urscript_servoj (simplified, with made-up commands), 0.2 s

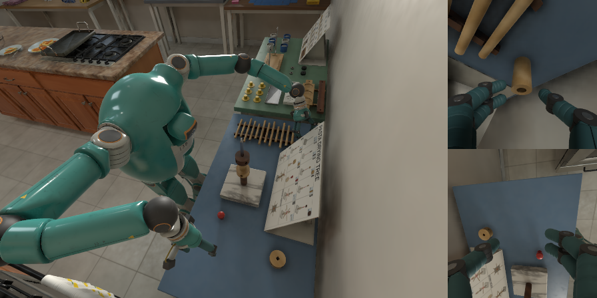R joints 84 109 -72 124 100 -73 -144, 371 -400 259, 18 0 -98, -98 1 -18, 65, tips 0 -42 145, 12 40 147, -12 40 146. L joints 70 57 -71 59 -67 45 45, 645 297 73, 38 -41 -83, 74 67 0, 46, tips 0 32 146, 12 -31 147, -12 -31 147. Torso joints 477. Base. Camera 549 -512 902, -27 58 -77, 95 31 -10
right: servoj([1.4607, 1.9020, -1.2609, 2.1658, 1.7391, -1.2828, -2.5106])
right: rq_move(124)
right: set_thumb([0.000, -0.042, 0.145])
right: set_index([0.012, 0.040, 0.147])
right: set_middle([-0.012, 0.040, 0.146])
left: servoj([1.2147, 1.0036, -1.2407, 1.0333, -1.1778, 0.7899, 0.7844])
left: rq_move(163)
left: set_thumb([0.000, 0.032, 0.146])
left: set_index([0.012, -0.031, 0.147])
left: set_middle([-0.012, -0.031, 0.147])
set_torso([0.477])
set_base([0.000, 0.000, 0.0000])

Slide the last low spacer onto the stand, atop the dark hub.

left: servoj([1.1923, 0.9629, -1.2346, 0.9807, -1.1726, 0.7752, 0.7456])
set_base([0.000, 0.000, 0.0001])
